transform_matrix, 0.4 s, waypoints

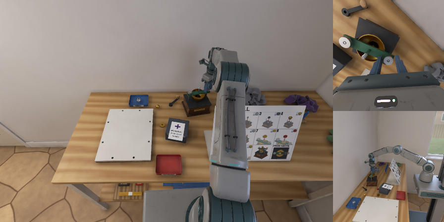R 733 -145 159, 0 0 -100, 63 -78 0, 37. Base. Head -3 49. Camera 2 146 800, 66 -3 -75, -5 -100 0
matrix: 0.778 0.629 0.004 0.733 0.629 -0.778 0.004 -0.145 0.006 0.000 -1.000 0.159; gripper: 0.037
base: 0.000 0.000 0.000
head: -0.051 0.849

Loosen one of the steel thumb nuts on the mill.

matrix: 0.776 0.631 0.004 0.733 0.631 -0.776 0.003 -0.145 0.006 0.000 -1.000 0.159; gripper: 0.000
base: 0.001 0.000 0.000
